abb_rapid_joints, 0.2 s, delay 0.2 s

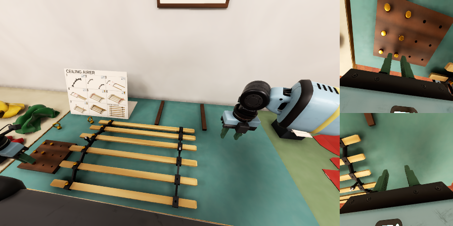R joints 115 43 -97 105 91 -85 61, 486 -201 157, 0 0 -100, 1 -100 0, 44. L joints 103 99 -103 88 93 -68 -11, 301 673 57, 1 -1 -100, 3 -100 1, 24. Torso joints 445. Base. Head 8 44. Camera 173 11 562, 71 10 -69, 14 -99 0
T_ROB_R: MoveAbsJ [115.1,43.0,-96.8,104.8,91.3,-84.9,61.2], vmax, fine, tool0;
T_ROB_R: g_MoveTo 44.5;
T_ROB_L: MoveAbsJ [103.2,99.2,-103.1,87.6,93.2,-67.8,-10.6], vmax, fine, tool0;
T_ROB_L: g_MoveTo 24.2;
Set_torso [445.2];
Set_base [0.0,0.0,0.0];
Set_head [8.0,43.9];

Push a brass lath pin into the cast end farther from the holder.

T_ROB_R: MoveAbsJ [115.2,42.9,-96.7,104.7,91.3,-84.9,61.2], vmax, fine, tool0;
T_ROB_L: MoveAbsJ [102.1,98.3,-104.2,86.9,93.7,-65.7,-10.7], vmax, fine, tool0;
Set_head [8.2,43.9];
